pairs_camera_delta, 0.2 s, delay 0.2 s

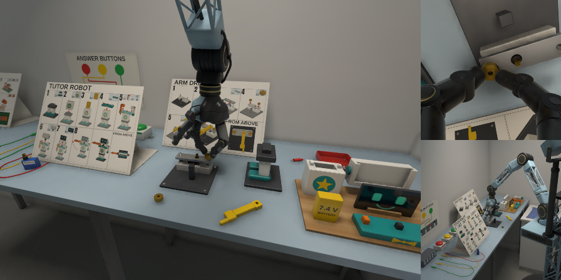R -6 32 619, -3 90 43, -82 -27 51, 11, tips 0 -19 175, 30 115 164, 0 15 176, -30 116 164. Base. Camera 369, 0 -91 -41

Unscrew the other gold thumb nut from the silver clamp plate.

position x=+1 y=+7 z=+2 rotation rx=-0.2 ry=-43.4 rz=-19.6 grip=-11 thumb thumb_x=+0 thumb_y=+3 thumb_z=-1 index index_x=+0 index_y=+0 index_z=+0 middle middle_x=+0 middle_y=-4 middle_z=+1 ring ring_x=+0 ring_y=+4 ring_z=-4 | base forward=+0 left=+0 turn_left=+0.0
